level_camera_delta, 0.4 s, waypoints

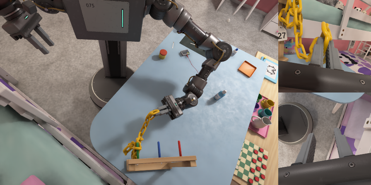R -298 432 396, 38 91 -14, -9 -12 -99, 36. L 135 629 224, -89 -22 -41, -42 1 91, 7. Base. Camera 793, 8 89 46, 100 -9 0

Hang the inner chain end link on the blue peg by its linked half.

R500500500 L498504508519494494494 B500500500
